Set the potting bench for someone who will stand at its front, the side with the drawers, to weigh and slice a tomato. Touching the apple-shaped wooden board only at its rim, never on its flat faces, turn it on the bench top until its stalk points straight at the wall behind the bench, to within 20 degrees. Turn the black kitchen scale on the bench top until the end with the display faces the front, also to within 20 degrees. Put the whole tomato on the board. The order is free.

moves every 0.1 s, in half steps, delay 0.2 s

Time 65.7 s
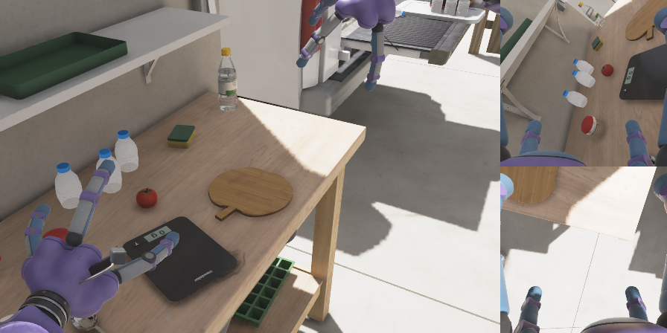C532 R548591512477590537584499555195t500390679i609500679m500609679r391500679 L437628403514507599598515485196t500610679i610500679m500390679r390500679

hold
Rt500498499i503500499m500503499r497500499
Rt500490494i510500495m500510495r490500495
Rt500481487i520500489m500520489r480500489
Rt500477483i524500485m500524485r476500485
Rt500481486i520500487m500520487r480500487
Rt500489491
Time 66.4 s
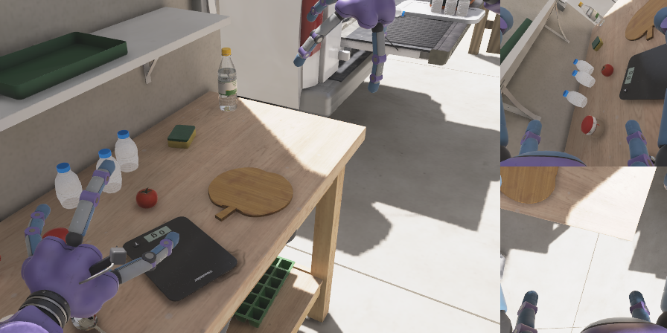C532 R548591512477590537584499555195t500373667i626500670m500626670r374500670 L437628403514507599598515485196t500610679i610500679m500390679r390500679

Rt500497497
Rt500500499
Ri501500499m500501499r499500499
R498502501498500501500
R496504505495500503500
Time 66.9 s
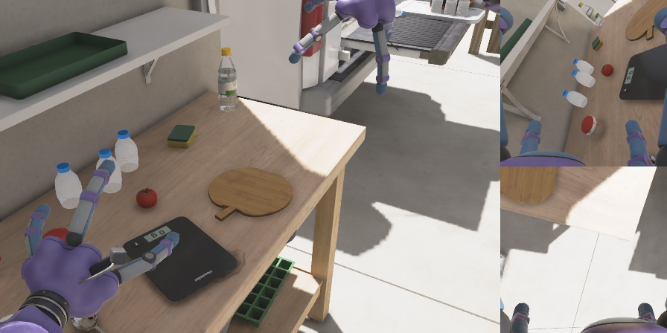C532 R548591512477590537584499555195t500363659i638500662m500638662r362500662 L437628403514507599598515485196t500610679i610500679m500390679r390500679

R491508509487502506500
R484510509481504511500
R475514510476504515500
R468518510470502516500
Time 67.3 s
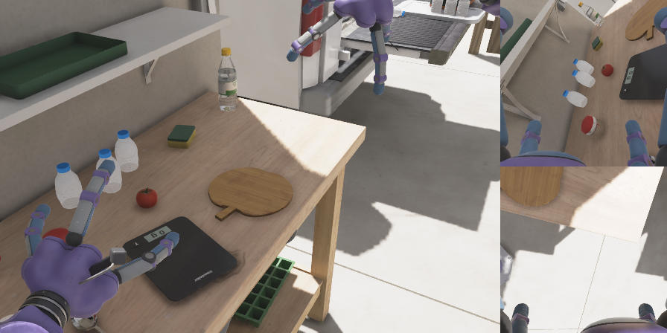C532 R546593513474592529584507553195t500363659i638500662m500638662r362500662 L437628403514507599598515485196t500610679i610500679m500390679r390500679

R464520508467500516500
R462522505468502518500
R462524505468502518500
R465524506468502518500
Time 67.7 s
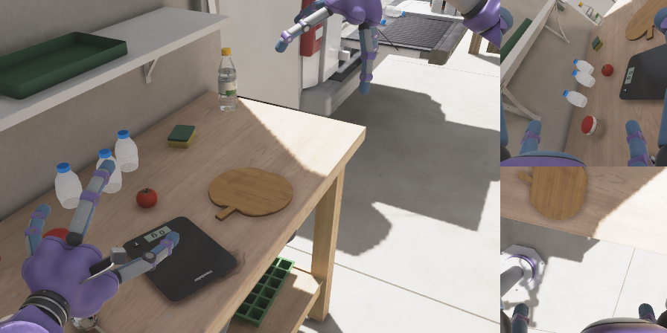C532 R538597514462592508582530548195t500363659i638500662m500638662r362500662 L437628403514507599598515485196t500610679i610500679m500390679r390500679

R461524508468502518500
R464522508470504519500
R464522508471506521500
R463526507471506521500
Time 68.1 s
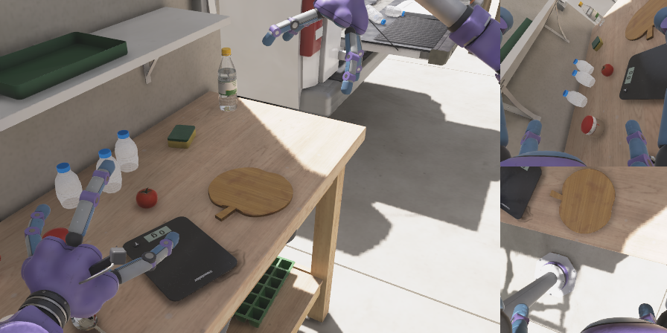C532 R530602514450586487578551537195t500363659i638500662m500638661r362500662 L437628402514507599598515485196t500610679i610500679m500390679r390500679

R463526507471506521500
R465524506472508522500
R467524506473508521500
R467522506475510523500
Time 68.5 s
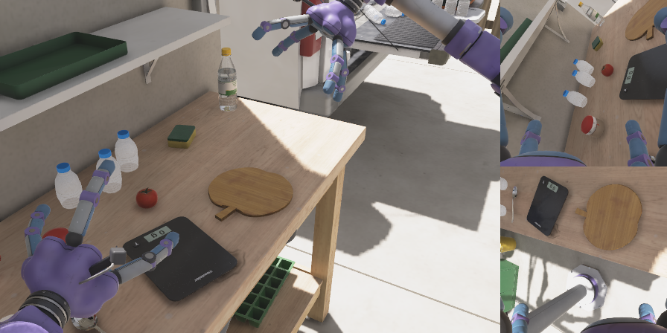C532 R522607515437573472570568520195t500363659i638500662m500638661r362500662 L437628403514507599598515485196t500610679i610500679m500390679r390500679

R466522504473512524500
R468522503474512526500
R468522503476514525500
R471522504477516523500
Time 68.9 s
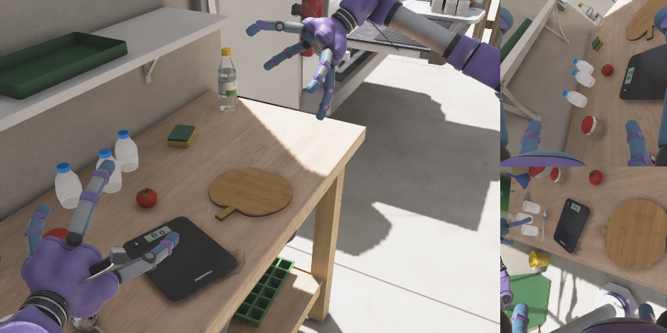C532 R514611515424555465558581501195t500363659i638500662m500638661r362500662 L437628402514507599598515485196t500610679i610500679m500390679r390500679

R472518502477518523500
R474516501477520523500
R473516500479522522500
R474516499481524521500
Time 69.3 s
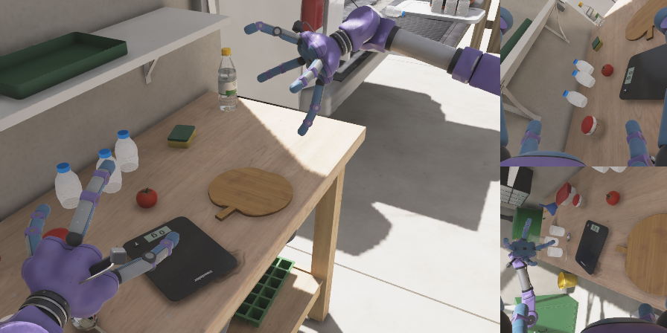C532 R508614516412535467543588479195t500363659i638500662m500638661r362500662 L437628403514507599598515485196t500610679i610500679m500390679r390500679

R474516499481524521500
R477516502481526518500
R477514502483528514500
R477508499485530513500
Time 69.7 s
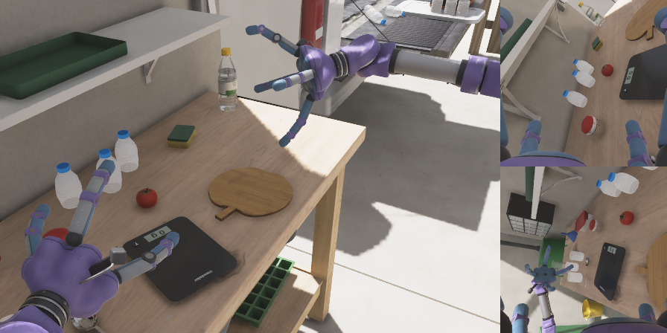C532 R502617517404518480524588460195t500363659i638500662m500638661r362500661 L437628403514507599598515485196t500610679i610500679m500390679r390500679

R479506498486532512500
R482510498486532508500
R484516499485532503500
R489522498484534499500
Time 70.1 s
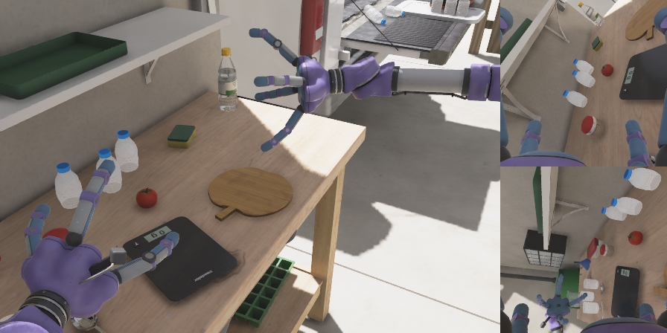C532 R498619518400508501506584446195t500363659i638500662m500638661r362500661 L437628403514507599598515485196t500610679i610500679m500390679r390500679

R492524503485534496500
R495518506488534496500
R494510509488534496500
R493508507487534495500
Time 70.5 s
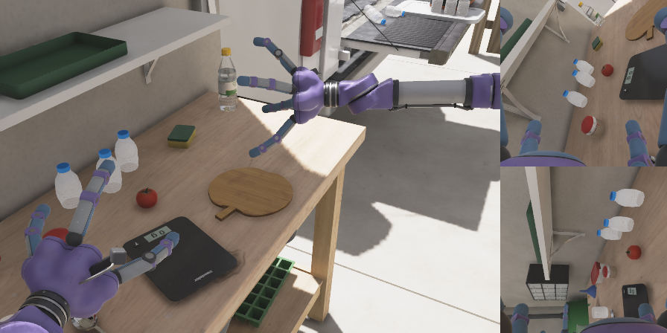C532 R496623520404511525493577437195t500363659i638500661m500638661r362500661 L437628403514507599598515485196t500610679i610500679m500390679r390500679

R494512499485532489500
R495516489482528486500
R496520483480524482500
R496522483480524482500
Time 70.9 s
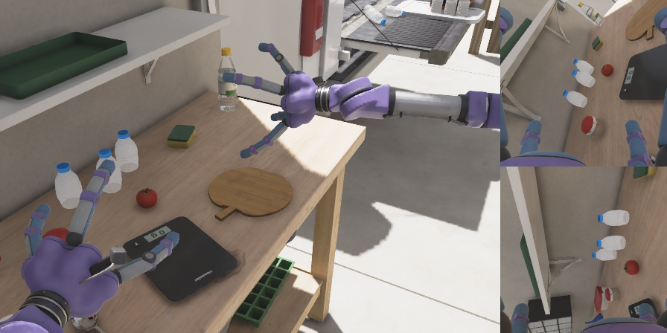C532 R496626520413522544483570431195t500363659i638500661m500638661r362500661 L437628403514507599598515485196t500610679i610500679m500390679r390500679

R497520490480524482500
R498518497480524482500
R496516498477524482500
R494514492477524482500
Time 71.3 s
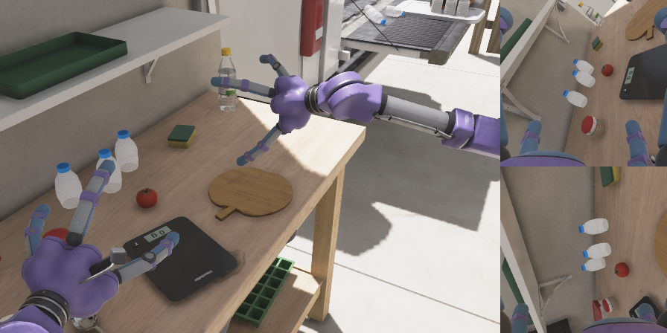C532 R495632518425540553479562424195t500363659i638500661m500638661r362500661 L437628403514507599598515485196t500610679i610500679m500390679r390500679

R494512487477524482500
R494512487476522480500
R496516491474522481500
R497518495476524483500
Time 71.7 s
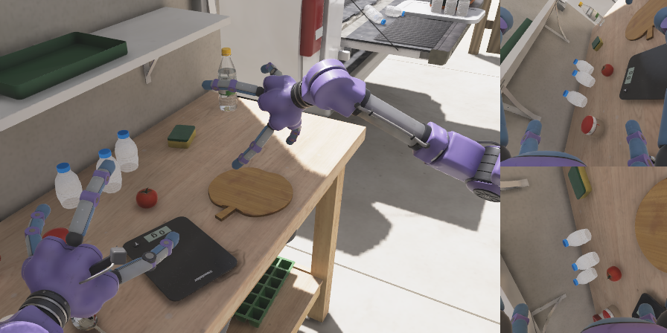C532 R495635516440558555474551418195t500363659i638500661m500638661r362500661 L437628403514507599598515485196t500610679i610500679m500390679r390500679

R498518497476526483500
R495518493476524483500
R494516492476524483500
R494518492477526485500
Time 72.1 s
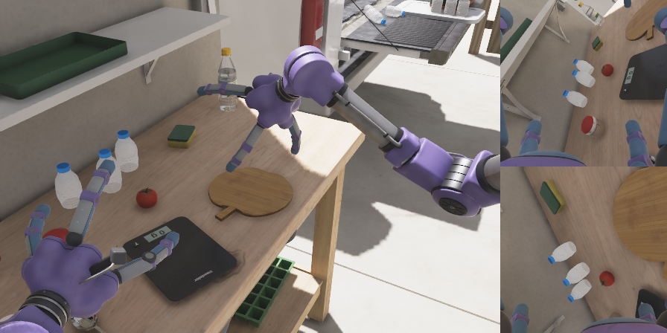C532 R495640514457574551465539414195t500363659i638500661m500638661r362500661 L437628403514507599598515485196t500610679i610500679m500390679r390500679

R494520492477526485500
R498522494476526487500
R498524494477526489500
R498526494477526489500
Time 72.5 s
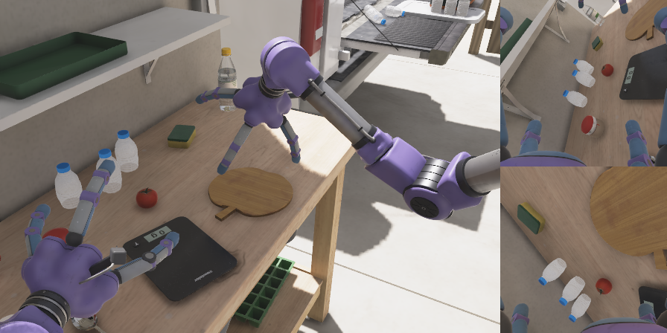C532 R494644512473586543453527416195t500363659i638500661m500638661r362500661 L437628403514507599598515485196t500610679i610500679m500390679r390500679

R497526495477528489500
R497526495479528491500
R498528494481530494500
R499530496480530497500
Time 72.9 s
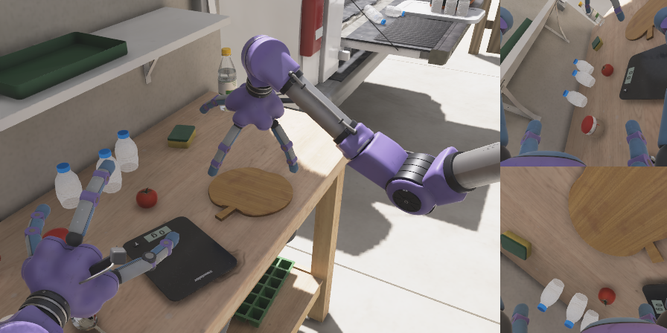C532 R494650510487594532438518424195t500363659i638500661m500638661r362500661 L437628403514507599598515485196t500610679i610500679m500390679r390500679

R499532496480530497500
R499532496480530497500
R501534494482532498500
R502534496483532500500
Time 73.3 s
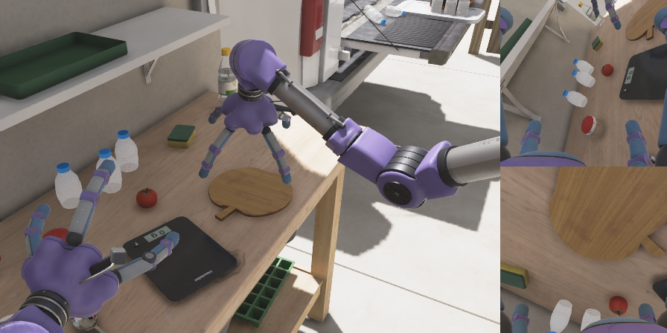C532 R494657509496598520422509438195t500363659i638500661m500638661r362500661 L437628403514507599598515485196t500610679i610500679m500390679r390500679

R502534496483532500500
R499534496484532502500
R499532496486530500500
R502528496487526499500
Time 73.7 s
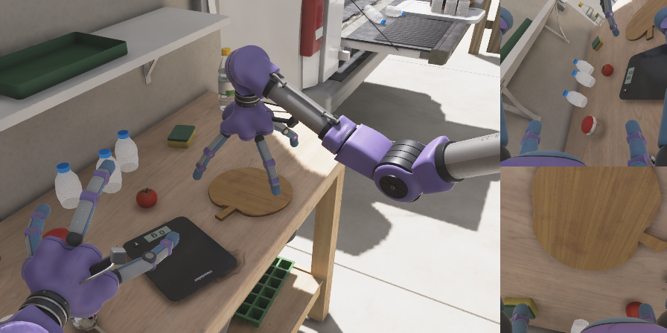C532 R494665507499600508409503458195t500363659i638500661m500638661r362500661 L437628403514507599598515485196t500610679i610500679m500390679r390500679

R502520496490520500500
R502512499494514502500
R500506500
hold
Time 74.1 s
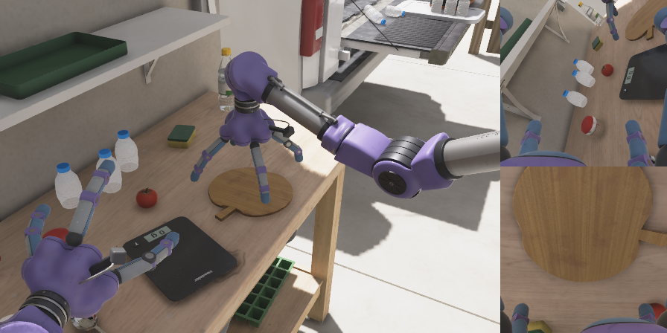C532 R495669506500600500404500473195t500363659i638500661m500638661r362500661 L437628403514507599598515485196t500610679i610500679m500390679r390500679

R502502499499500498500
R500500500
R500500500500500500500
hold
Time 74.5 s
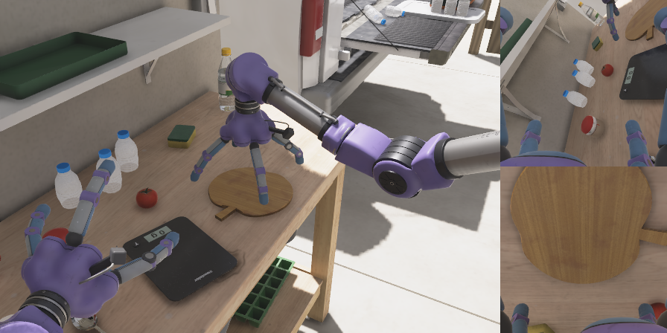C532 R495670506500600500403500474195t500363659i638500661m500638661r362500661 L437628403514507599598515485196t500610679i610500679m500390679r390500679

hold
R500504500
R500508500
R500518500
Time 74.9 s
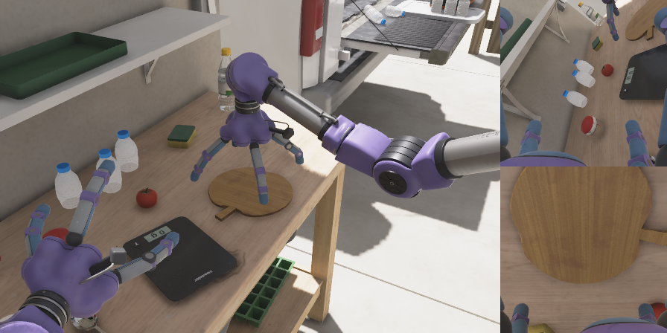C532 R495670506500600500403500474195t500363659i638500661m500638661r362500661 L437628403514507599598515485196t500610679i610500679m500390679r390500679

R502530499
R503536498
R503536500
R502530499
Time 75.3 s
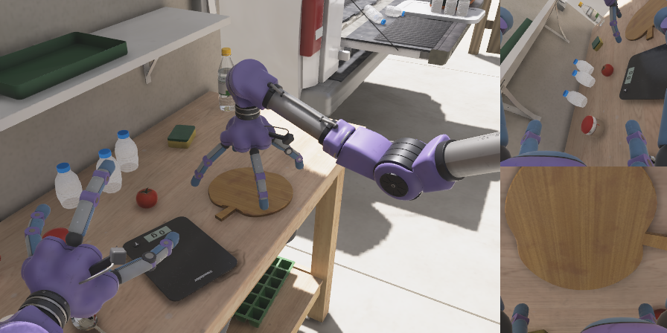C532 R495676506500600500403500474195t500363659i638500661m500638661r362500661 L437628403514507599598515485196t500610679i610500679m500390679r390500679

R502522499
R500512500
hold
R500500500501500502500
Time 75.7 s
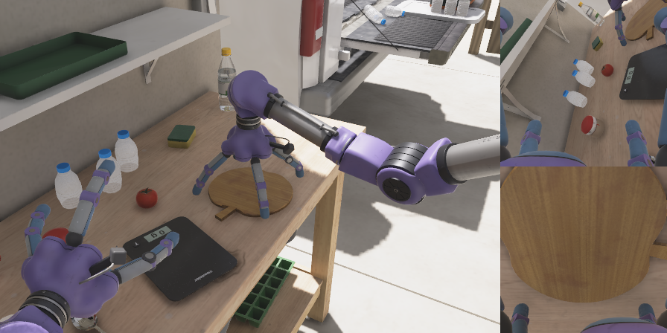C532 R496680506500600500403500474195t500363659i638500661m500638661r362500661 L437628403514507599598515485196t500610679i610500679m500390679r390500679

hold
hold
Rt500502502i498500501m500498501r502500501
R500508500t500506505i494500503m500494503r506500503
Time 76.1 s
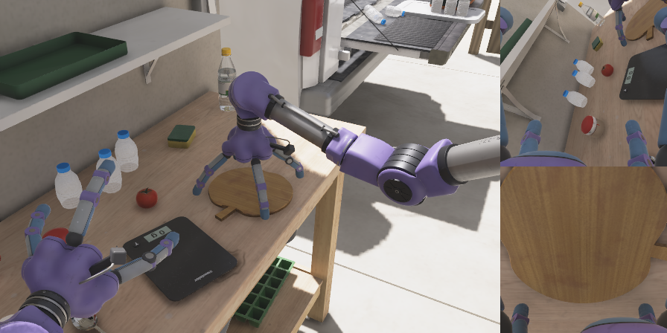C532 R496681506499600500403500474195t500363659i638500661m500638661r362500661 L437628403514507599598515485196t500610679i610500679m500390679r390500679

R500514500499498498500t500511510i488500507m500488507r512500507
R500512500t500511509i487500508m500487508r513500508
R498502501500500500500t500511509i488500508m500488508r512500508
R500500500t500511508i488500508m500488508r512500508
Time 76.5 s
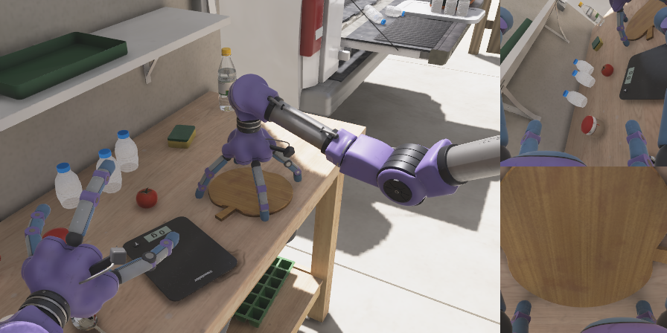C532 R496683506500600500404500473195t500373668i628500667m500628667r372500667 L437628403514507599598515485196t500610679i610500679m500390679r390500679

Rt500509506i487500508m500487508r513500508
Rt500510506i489500507m500489507r511500507
Rt500497497i499500500m500494503r506500503
Rt500501499i495500502
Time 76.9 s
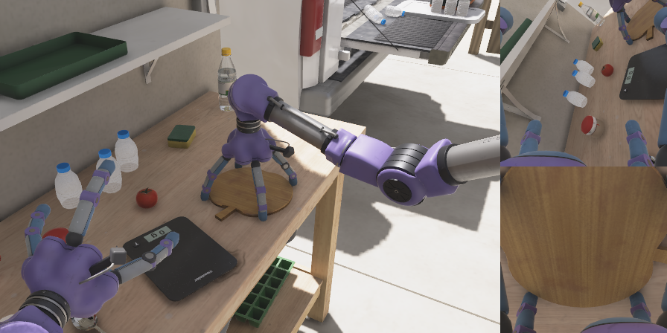C532 R496682506500600500404500473195t500381675i619500675m500617675r382500675 L437628402514507599598515485196t500610679i610500679m500390679r390500679

Rt500504501i489500504m500491503r509500503
Rt500510504i484500506m500487504r514501505
Ri483500506m500487505r515501505
Ri484500506r514500505
hold
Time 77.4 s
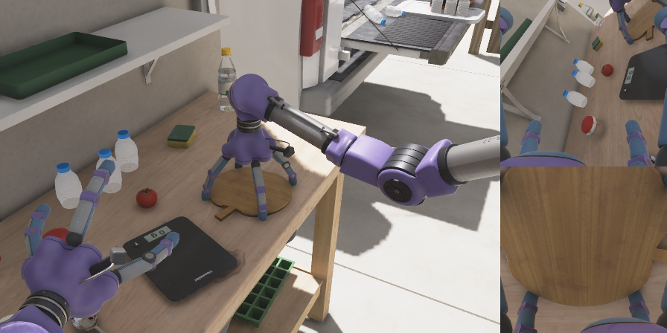C532 R495682506500600500404500473195t500382674i618500675m500616676r383500675 L437628402514507599598515485196t500610679i610500679m500390679r390500679

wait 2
R500502500
R500502500500508500500
R500502500500518500500
R500502500499532498500
R500502500499546498500
R500502500502556499500
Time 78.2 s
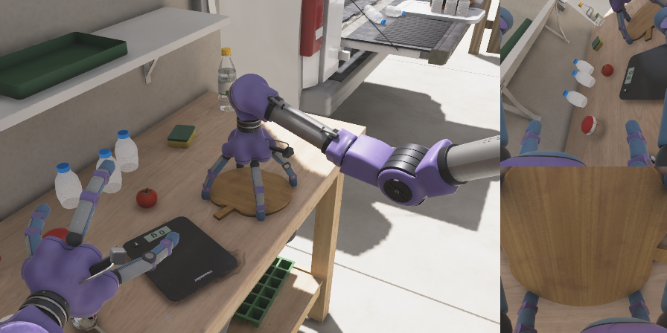C532 R496682506500600500402500482195t500382674i618500675m500616676r384500675 L437628402514507599598515485196t500610679i610500679m500390679r390500679

R502502499500562500500
R500502500499564498500
R500502500499564498500
R500502500500564500500
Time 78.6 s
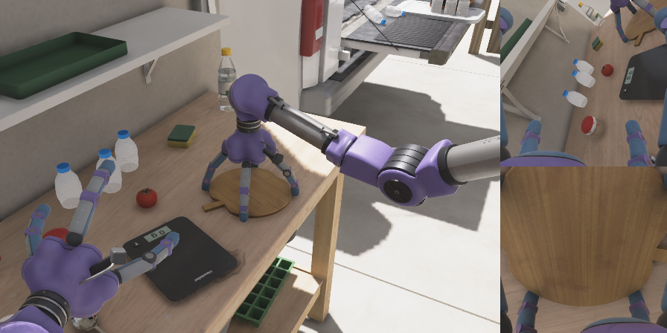C532 R496682506500600500403500524195t500382674i618500675m500616676r383500675 L437628403514507599598515485196t500610679i610500679m500390679r390500679

R501502502500564500500
R501502502499564498500t500509504m499488504r513499505
R500502500499564498500
R500502500500558500500
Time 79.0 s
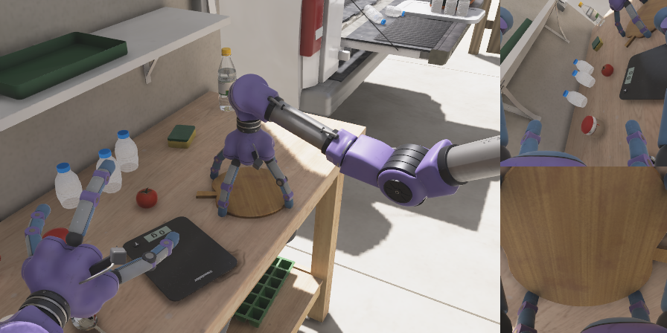C532 R495682506500600500425500566195t500382674i618500675m500616676r384500675 L437628403514507599598515485196t500610679i610500679m500390679r390500679

R500502500500550500500
R500502500500538500500
R500502500500526500500t500507503i489499505m500492504r510499504
Rt500502501i496500501m500497501r503500501
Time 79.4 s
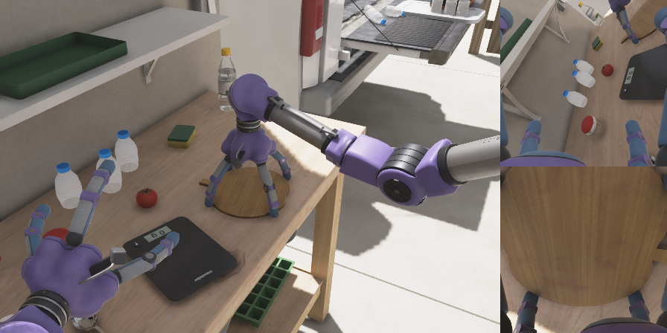C532 R495682506500600500457500590195t500382674i617500675m500616675r383500675 L437628403514507599598515485196t500610679i610500679m500390679r390500679

R500502500500504500500t500499499i501500499m500501499r499500499
Rt500497498i503500498m500503498r497500498
Rt500495497i505500497m500505497r495500497
Rt500484488i515500489m500516489r484500489
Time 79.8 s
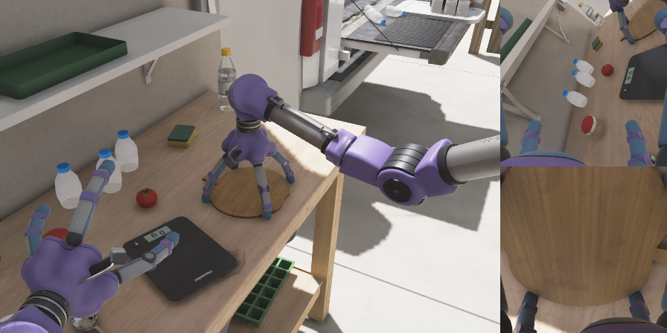C532 R495682506500600500464500593195t500380673i619500674m500617675r382500674 L437628402514507599598515485196t500610679i610500679m500390679r390500679

Rt500489491i513500490m500517488r486500490
Ri509500493m500511492r490500493
Rt500500499i503500498m500503497
Rm500499500r500500499
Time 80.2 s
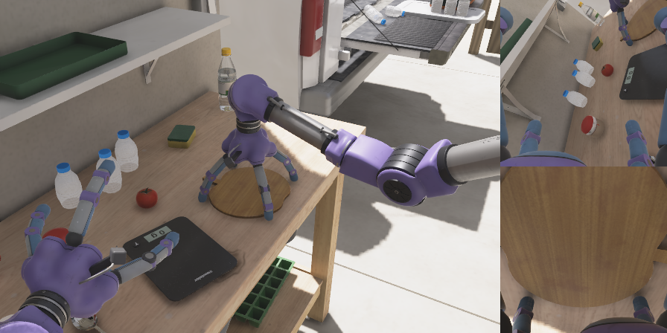C532 R495682506500600500465500593195t500367663i631500665m500632665r369500665 L437628403514507599598515485196t500610679i610500679m500390679r390500679

Ri501500500r501500500
hold
Rm500502499
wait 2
R500490500
R499476498
R493454497501500502500
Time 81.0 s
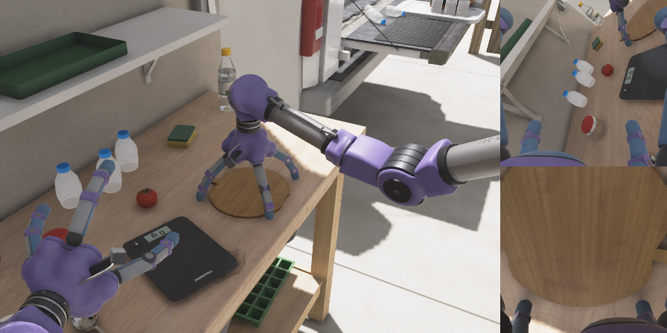C532 R495682506500600500465500594195t500368663i632500665m500632665r369500665 L437628403514507599598515485196t500610679i610500679m500390679r390500679

R486438498502500506500t500506505i494500503m500494504r506500504
R470426496505500511500t500512510i488500508m500488509r512500509
R457424494506500515500m500488508
R440430488509502520500t500511508i487500509m500486509r513500509
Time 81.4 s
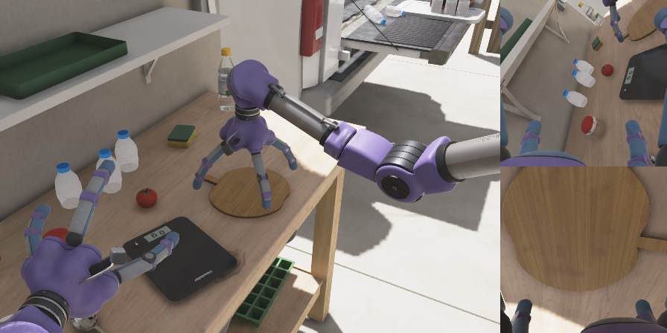C532 R492669506495600502465496593195t500373668i628500667m500627668r373500668 L437628403514507599598515485196t500610679i610500679m500390679r390500679

R431442485511502526500t500510506i487500508m500486508r514500507
R420454481514502530500t500509505i487500506m500488506r514500505
R414464480515502531500t500508504i487500504m500488503r513500503
R411474478514502534500t500507502i488500502m500489501r512500501
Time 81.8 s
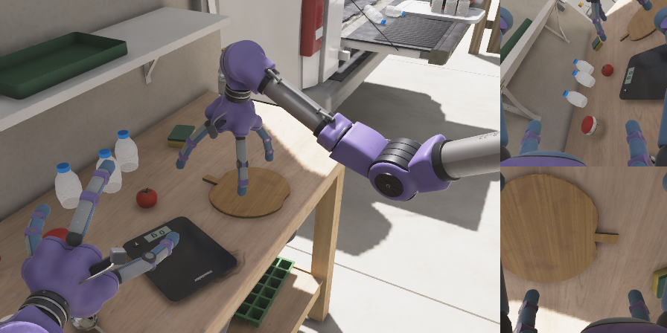C532 R477656503478597510468483593195t500387677i613500677m500611678r390500678 L437628403514507599598515485196t500610679i610500679m500390679r390500679

R408482477516502536500t500507501i487500500m500488500r513500500
R407490476516502533500t500506500i488500500m500488500r512500500
R404496475516502533500t500506500i489500500m500488500r512500500
R405510477517502534500t500510500i488500500m500488500r512500500
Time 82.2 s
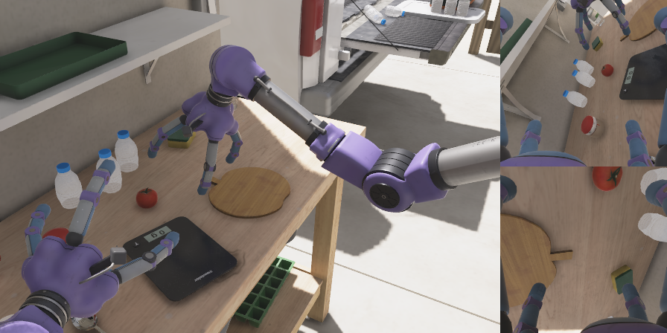C532 R457651498457588521475466591181t500396679i596500679m500596679r406500679 L437628403514507599598515485196t500610679i610500679m500390679r390500679

R411522478519502533500t500510500i488500500m500488500r512500500
R423532478516502530500t500510500i488500500m500488500r512500500
R438534482514502527500t500509500i488500500m500488500r512500500
R459530487511502519500t500510500i488500500m500488500r512500500
